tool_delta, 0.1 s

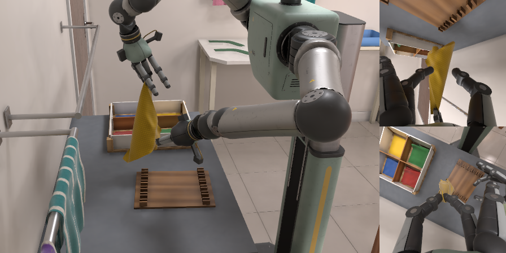R -128 434 1216, 23 94 25, 61 6 -79, 0, tips 0 -9 146, 23 89 140, 0 6 148, -23 89 140. L -53 588 1104, -54 54 65, -78 -2 -63, 36, tips 0 28 145, 23 -101 131, 0 -26 146, -23 -103 129. Base. Camera 800, 1 44 90, 100 -3 0

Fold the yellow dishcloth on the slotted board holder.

R500495500495500513500t500511495i500501499m500482491r500500500 L496497508496499498499t500500500i500497497m500501500r500500499 B500500500
